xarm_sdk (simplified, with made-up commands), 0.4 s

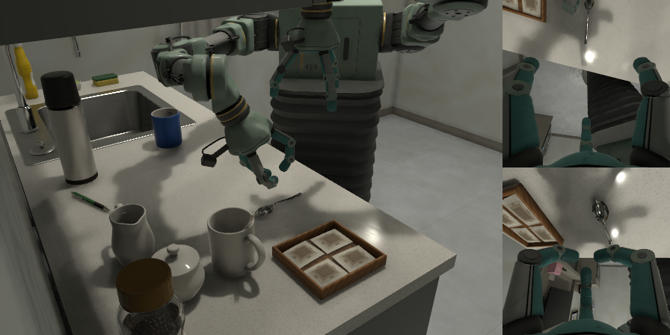R 583 -67 95, -16 46 -87, -99 -8 14, 25, tips 0 -20 132, 18 10 133, -18 10 133. L 453 -10 228, 0 0 -100, 0 -100 0, 142, tips 0 82 147, 71 -41 147, -71 -41 147. Camera 1312 51 505, -86 -20 -47, -21 98 -3
right.set_servo_cartesian([583.3, -67.0, 95.3, 170.9, 27.9, -89.5])
right.set_gripper_position(150)
right.move_thumb(0.0, -20.4, 132.4)
right.move_index(17.8, 10.5, 132.6)
right.move_middle(-17.9, 10.0, 132.6)
left.set_servo_cartesian([452.6, -10.3, 228.0, -179.9, 0.1, 0.0])
left.set_gripper_position(850)
left.move_thumb(0.0, 82.0, 146.6)
left.move_index(71.1, -41.0, 146.5)
left.move_middle(-71.1, -41.1, 146.5)

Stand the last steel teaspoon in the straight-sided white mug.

right.set_servo_cartesian([530.3, -60.4, 62.2, 164.0, 25.4, -71.6])
right.set_gripper_position(152)
right.move_index(18.3, 10.5, 132.1)
right.move_middle(-18.2, 10.1, 132.8)
left.set_servo_cartesian([452.6, -10.2, 228.0, -180.0, 0.0, 0.0])
